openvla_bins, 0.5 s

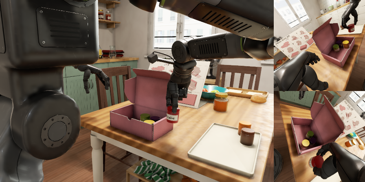R 129 61 710, -3 100 8, 0 -8 100, 38, tips 15 20 124, 24 71 125, 7 73 126, -10 43 56, -22 42 51. L -185 -10 927, 19 98 7, -93 20 -31, 76, tips 15 -1 124, 21 -92 125, 4 -92 125, -13 -93 122, -28 -94 107. Base. Camera 353, 1 -97 -22

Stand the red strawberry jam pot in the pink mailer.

57 117 185 128 95 120 61 129 128 128 128 128 128 128 128 128 128 128 128 128 128 128 128 128 128 128 128 128 201 128 128 128 128 128 128 128 128 128 128 128 128 128 128 128 128 128 128
